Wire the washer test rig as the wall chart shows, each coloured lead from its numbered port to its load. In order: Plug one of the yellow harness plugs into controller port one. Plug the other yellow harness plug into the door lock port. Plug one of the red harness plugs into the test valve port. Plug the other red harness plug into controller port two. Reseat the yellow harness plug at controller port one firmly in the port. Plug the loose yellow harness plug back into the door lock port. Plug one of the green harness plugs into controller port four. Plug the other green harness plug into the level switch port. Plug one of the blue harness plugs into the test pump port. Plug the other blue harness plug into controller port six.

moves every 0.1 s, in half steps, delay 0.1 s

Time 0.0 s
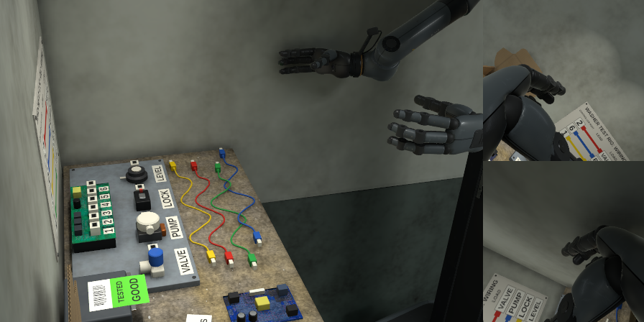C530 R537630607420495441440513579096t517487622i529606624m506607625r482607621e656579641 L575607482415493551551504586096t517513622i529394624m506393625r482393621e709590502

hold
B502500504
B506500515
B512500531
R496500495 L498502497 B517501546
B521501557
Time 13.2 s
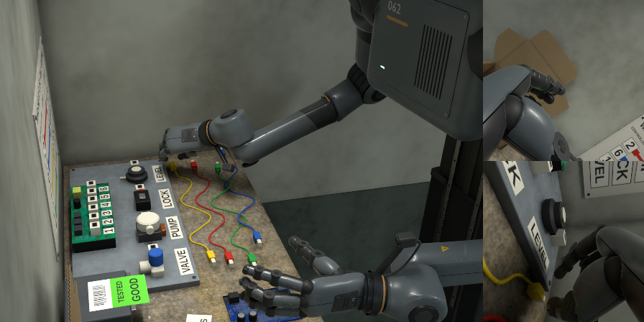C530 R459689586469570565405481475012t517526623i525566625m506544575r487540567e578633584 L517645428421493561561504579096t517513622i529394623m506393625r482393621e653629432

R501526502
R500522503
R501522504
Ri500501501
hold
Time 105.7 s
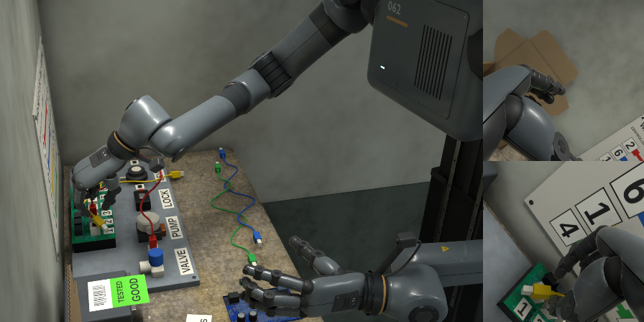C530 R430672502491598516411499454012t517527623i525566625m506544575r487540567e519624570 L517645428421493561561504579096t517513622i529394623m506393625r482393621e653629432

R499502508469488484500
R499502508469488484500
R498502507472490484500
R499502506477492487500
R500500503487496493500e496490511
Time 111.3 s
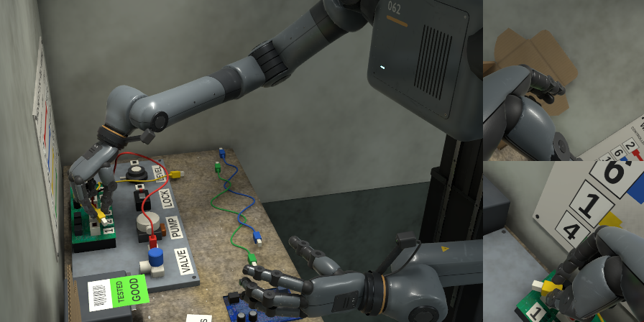C530 R430674503507599487418498443002t522532624i524555625m506544566r487540558e519620576 L517645428421493561561504579096t517513622i529394623m506393625r482393621e653629432

Rt513530487
Rt511530487
Rt505529488i498472485
Rt492527490i498474486
Rt485525491i498477488
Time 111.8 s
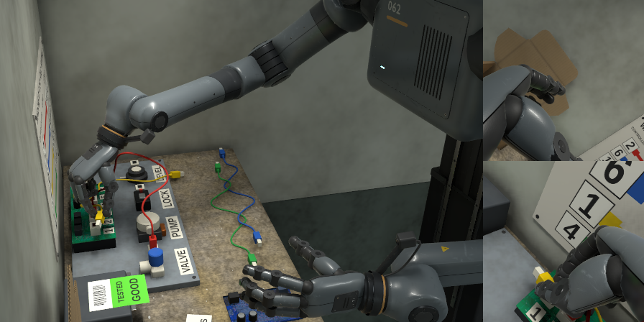C530 R430674503507599487418498443000t537534623i524554624m506544566r487540558e518620576 L517645428421493561561504579096t517513622i529394623m506393625r482393621e653629432

hold
hold
hold
hold
hold
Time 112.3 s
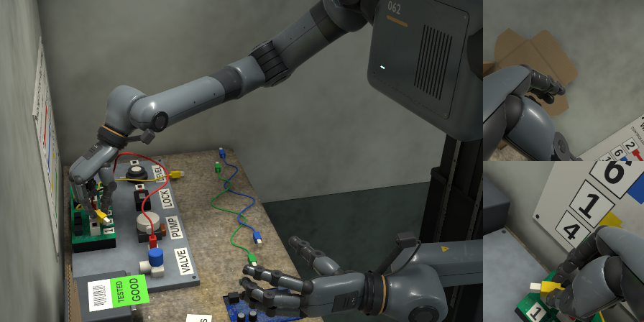C530 R430674503507599487418498443001t520532624i524556625m506544566r487540558e519620576 L517645428421493561561504579096t517513622i529394623m506393625r482393621e653629432

hold
hold
hold
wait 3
Rt508526490
Rt510525490
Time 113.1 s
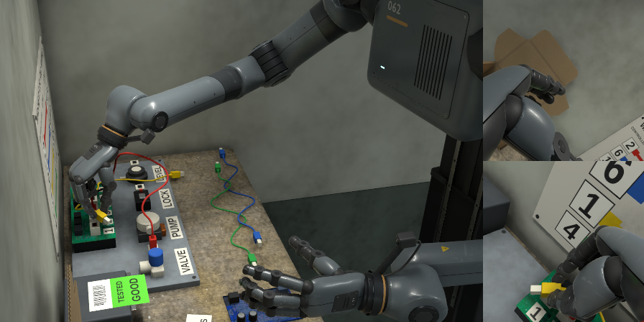C530 R430674503507599487418498443001t519533624i524556625m506544566r487540558e519620576 L517645428421493561561504579096t517513622i529394623m506393625r482393621e653629432

Rt511525490
hold
Rt500526490
Rt492526490i498476488
Rt488526490
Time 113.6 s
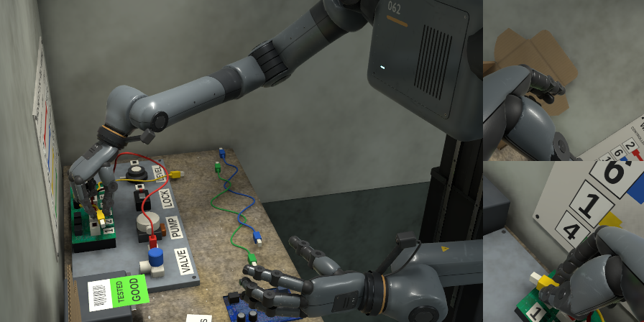C530 R430674503507599487418498443001t530532624i524556625m506544566r487540558e518620576 L517645428421493561561504579096t517513622i529394623m506393625r482393621e653629432

hold
hold
hold
hold
hold
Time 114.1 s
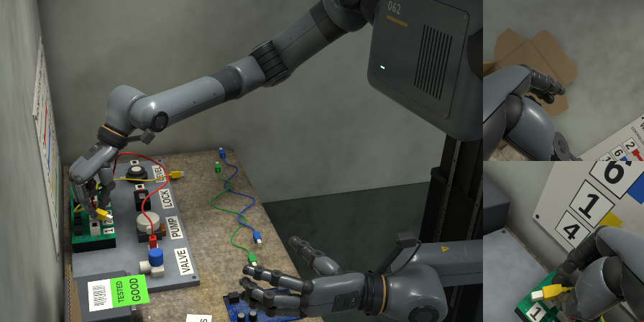C530 R430674503507599487418498443000t510535622i524554625m506544566r487540558e519620576 L517645428421493561561504579096t517513622i529394623m506393625r482393621e653629432

hold
hold
hold
hold
R500508497
R499514496
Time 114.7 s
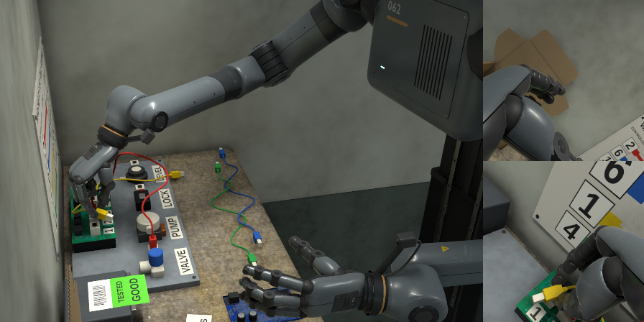C530 R430674503507599487418498443000t509535622i524554625m506544566r487540558e519621575 L517645428421493561561504579096t517513622i529394623m506393625r482393621e653629432

R498516497
R499514498
R499508498
hold
hold
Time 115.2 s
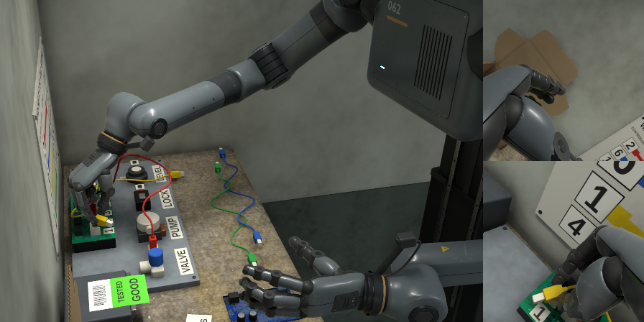C530 R429677502507599487418498443000t509535622i524554625m506544566r487540558e518621574 L517645428421493561561504579096t517513622i529394623m506393625r482393621e653629432

hold
R497500500
R494502499
R496500498
R499500498
hold
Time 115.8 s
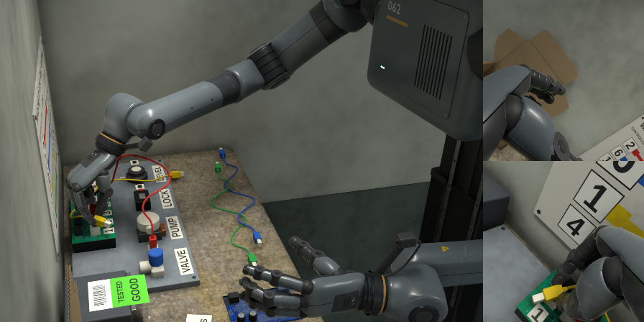C530 R428678502507599487418498443000t509535622i524554625m506544566r487540558e518621573 L517645428421493561561504579096t517513622i529394623m506393625r482393621e653629432

hold
hold
Rt510517495i498483492
Rt504506499i499494498
Rt500499500i500501500
Ri500501500
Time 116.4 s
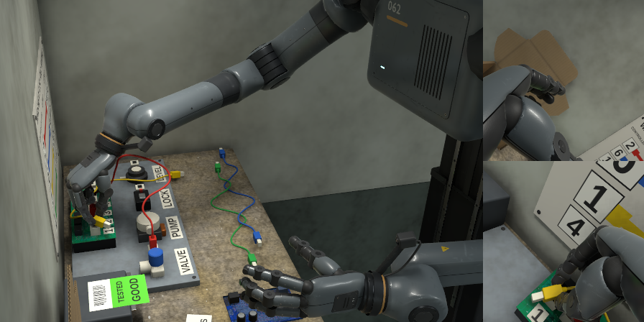C530 R429678502507599487418498443000t510534623i524556625m506544566r487540558e518621573 L517645428421493561561504579096t517513622i529394623m506393625r482393621e653629432

Rt499499499i500501499
Rt500498499i500502499
Rt501495500i500507500m500500501r500500501
Rt505490501i501512500m500500505r500500505
Rt506493501i501508500m500500506r500499506
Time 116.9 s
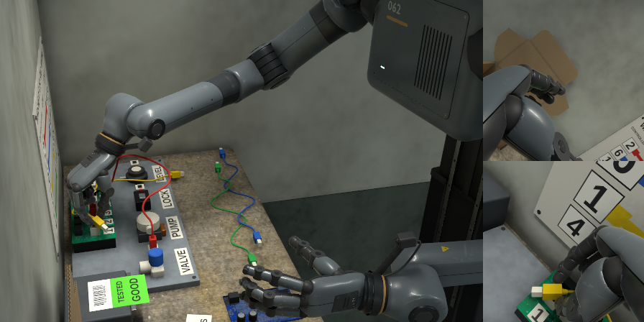C530 R429678502507599487418498443008t510528622i525563625m506544567r487540559e518621573 L517645428421493561561504579096t517513622i529394623m506393625r482393621e653629432

Rt505497501m500500506r500500506
Rt503501500m500500504r500500504
Rm500500503r500501503
Rt501501500
hold
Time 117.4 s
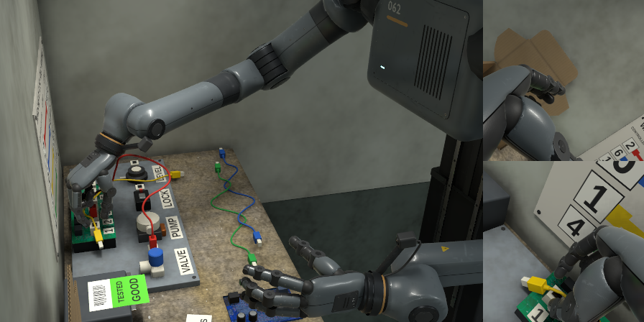C530 R429678502507599487418498443013t516526623i525567624m506544574r487540566e518621573 L517645428421493561561504579096t517513622i529394623m506393625r482393621e653629432

hold
Rt501500500
hold
hold
R504492492505510503500
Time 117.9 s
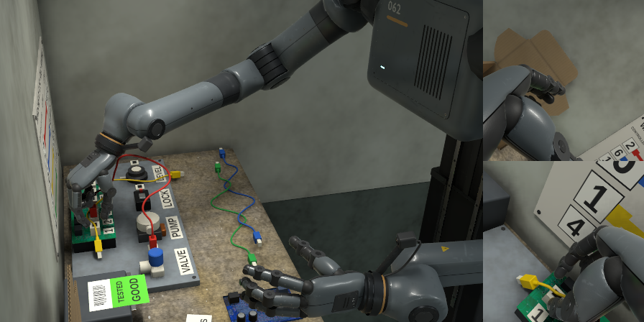C530 R429678502507599487418498443013t517526623i525567624m506544575r487541566e518621573 L517645428421493561561504579096t517513622i529394623m506393625r482393621e653629432

R508486484512520506500
R508492478515526509500
R507502479517528512500
R508510481520528512500
R508512481519530511500
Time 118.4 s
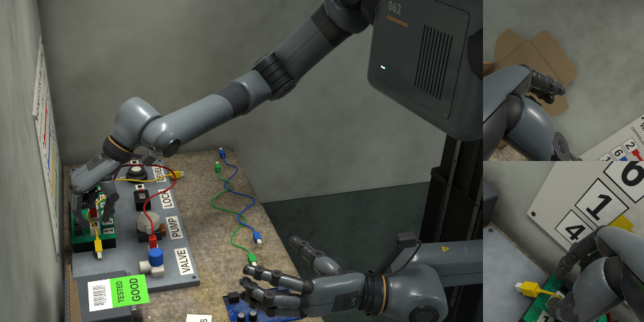C530 R430677497497600501407497464013t517526623i525567624m506544575r487541566e521627566 L517645428421492561561504579096t517513622i529394623m506393625r482393621e653629432

R508510481517530512500
R508510481518528513500
R508510484519526511500
R506510485515522509500
R503506490509512505500
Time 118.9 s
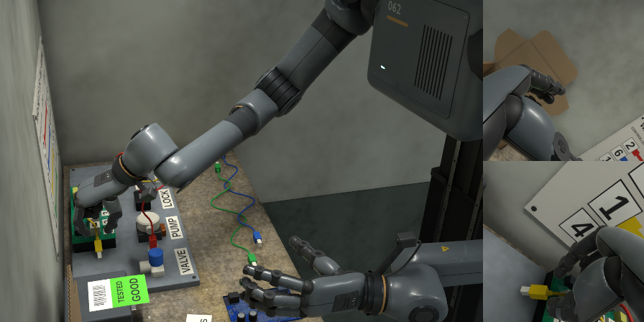C530 R432679493489598518401491488013t517526623i525567624m506544575r487541566e522630554 L517645428421492561561504579096t517513622i529394623m506393625r482393621e653629432

R502502499503504500500
hold
hold
hold
hold
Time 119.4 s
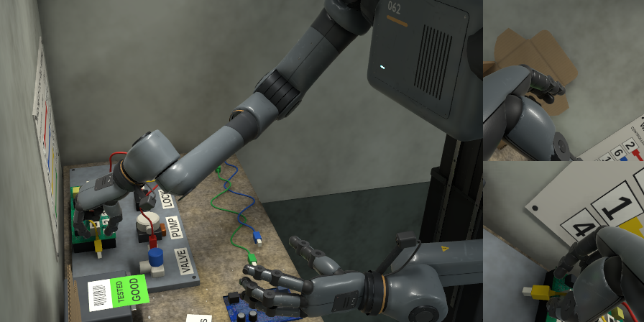C530 R432680493489597520401491490013t517526623i525567624m506544575r487541566e522630553 L517645428421493561561504579096t517513622i529394623m506393625r482393621e653629432

hold
R500502500
R500516500
R500528497501498502500
R500530497
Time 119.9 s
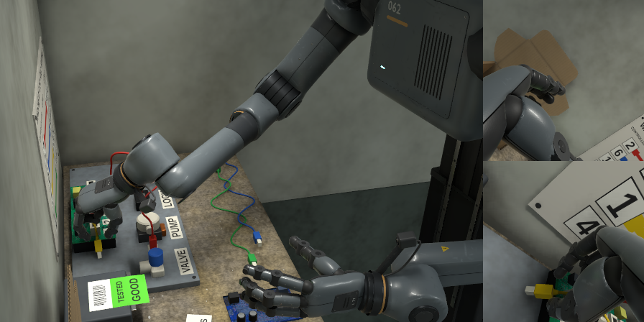C530 R432683493489597520401491489013t517526623i525567624m506544575r487541566e523630553 L517645428421493561561504579096t517513622i529394623m506393625r482393621e653629432

R498524501
R500514503
hold
hold
hold
Rt500504500i500497500
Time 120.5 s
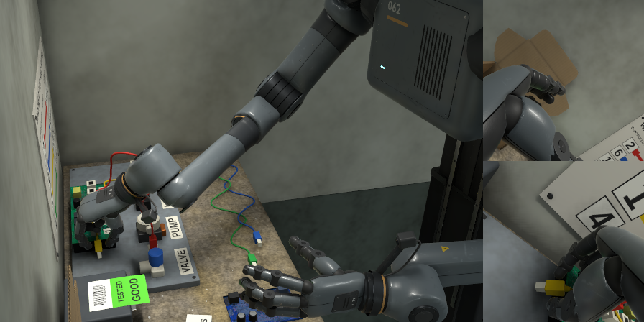C530 R432687493488597520401490489013t517526623i525567624m506544575r487541566e523631552 L517645428421493561561504579096t517513622i529394623m506393625r482393621e653629432

hold
Ri500497500
R500500500t500503500i500496500
Rt500503500
Ri500496500
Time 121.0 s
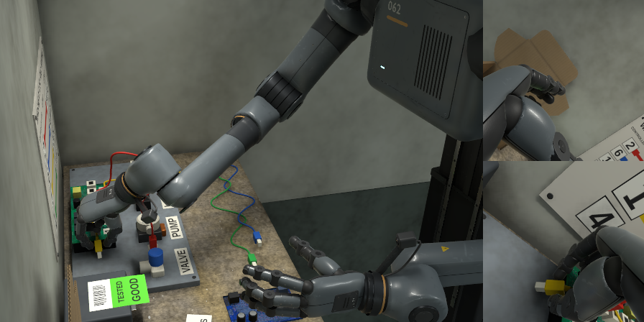C530 R432687493488597520401490489006t517531623i525562625m506544575r487541566e523631552 L517645428421493561561504579096t517513622i529394623m506393625r482393621e653629432

Rt500503500i500496500
Rt500503500i500496500
Rt500501500i500501500
Rt501509497i499491496m500500499r500500499
Rt502520493i498480491m500500497r500500497
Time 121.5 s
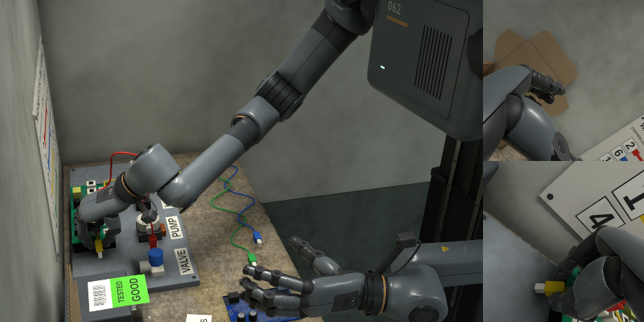C530 R432687493488597520401490489002t517533623i525560625m506544574r487541566e523631552 L517645428421492561561504579096t517513622i529394623m506393625r482393621e653629432

Rt504528488i498472486
Rt504526489m500500497r500500497
Rt505527488m500500497r500500497
Rm500500497
Rt508526489m500500497r500500497
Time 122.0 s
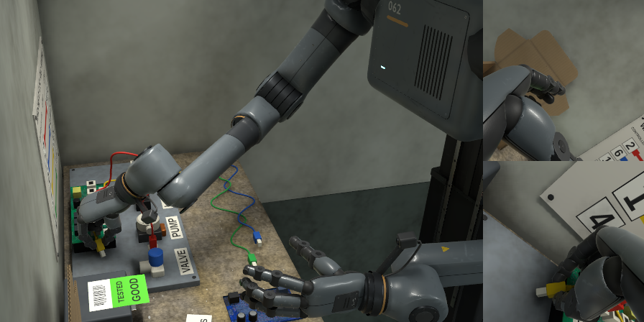C530 R432686493488597520401490489000t513536622i524557624m506544570r487541562e523631552 L517645428421492561561504579096t517513622i529394623m506393625r482393621e653629432

Rt509526489m500500497r500500497
Rt512525489m500500497
Rt515525490
hold
Rt513525489
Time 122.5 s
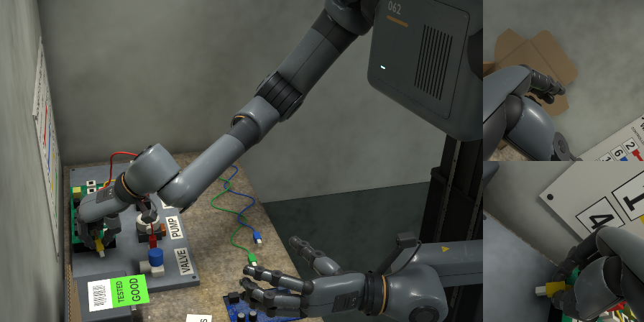C530 R432687493488597520401490489000t518534623i524557624m506544566r487541559e523631552 L517645428421492561561504579096t517513622i529394623m506393625r482393621e653629432

Rt511527488
Rt510527488
hold
hold
hold
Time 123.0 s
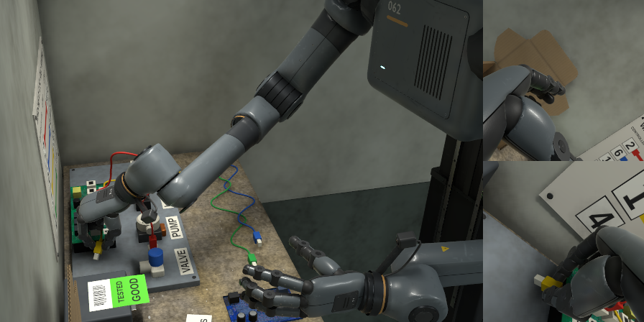C530 R432687493488597520401490489001t528533623i524557624m506544566r487541559e523631552 L517645428421492561561504579096t517513622i529394623m506393625r482393621e653629432

hold
R499488498509496498500
R499474498519490498500
R499464498526488497500
R502462499530486496500
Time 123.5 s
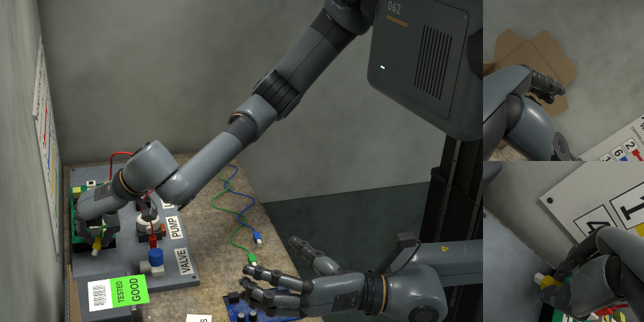C530 R432682493488594531402493482001t529533623i524557624m506544566r487541559e520629551 L517645428421493561561504579096t517513622i529394623m506393625r482393621e653629432

R499462498533484497500
R497466502535484495500e473478488
R495472504535486495500e473478488
R494480505532486495500
R492484509532486495500
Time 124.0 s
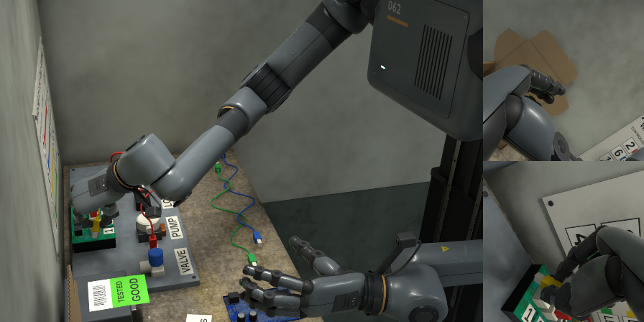C530 R431673495484580557406505467001t529533623i524557624m506544566r487541559e514624548 L517645428421492561561504579096t517513622i529394623m506393625r482393621e653629432

R490484510532486495500
R493486511532486495500
R492490512533484497500
R492500516529486498500
R493506521523490497500
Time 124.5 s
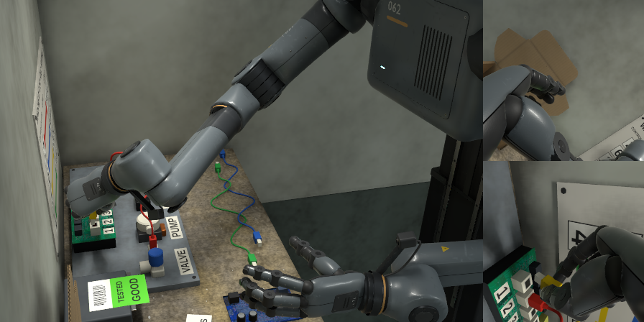C530 R428670499477560576411519458001t529533623i524557624m506544566r487541559e510621545 L517645428421492561561504579096t517513622i529394623m506393625r482393621e653629432

R497506515513494497500
hold
hold
hold
hold
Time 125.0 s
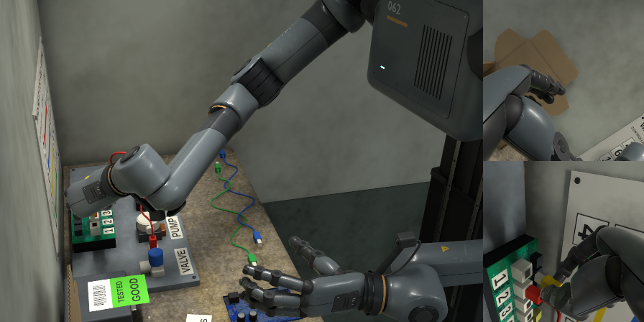C530 R427670501476556579413523457001t529533623i524557624m506544566r487541559e510620545 L517645428421492561561504579096t517513622i529394623m506393625r482393621e653629432

hold
hold
hold
R499508498508494494500
R499514498513490487500
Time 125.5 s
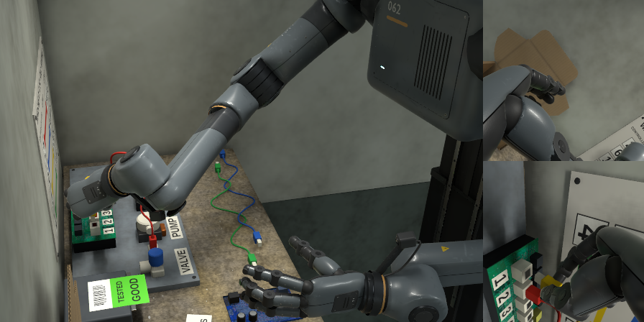C530 R427671501475555580414525456001t529533623i524557624m506544566r487541559e510620544 L517645428421493561561504579096t517513622i529394623m506393625r482393621e653629432

R499512498508494491500
R500510500
R501512502
R501512502
R500510500
